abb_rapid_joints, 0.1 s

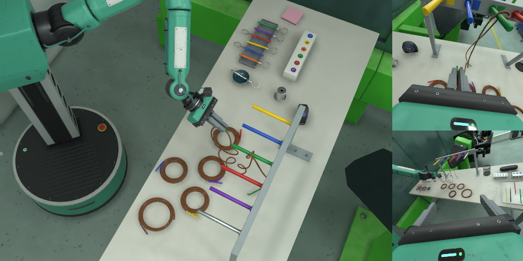R joints 57 24 -26 115 -96 80 4, 550 -28 1291, 20 88 -44, 93 -31 -20, 110. L joints 0 111 -32 118 22 -51 -66, 499 662 1066, 60 57 -56, 69 -73 0, 6. Torso joints 718. Camera 1164 370 2454, -44 13 -89, 31 95 -1
T_ROB_R: MoveAbsJ [56.6,24.0,-25.8,115.0,-95.6,80.2,4.5], vmax, fine, tool0;
T_ROB_R: g_MoveTo 110.0;
T_ROB_L: MoveAbsJ [-0.2,110.6,-32.1,118.4,21.9,-51.0,-66.5], vmax, fine, tool0;
T_ROB_L: g_MoveTo 6.3;
Set_torso [717.6];

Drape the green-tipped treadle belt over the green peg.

T_ROB_L: MoveAbsJ [-4.6,105.5,-24.3,111.5,23.4,-49.4,-73.4], vmax, fine, tool0;
T_ROB_L: g_MoveTo 0.0;
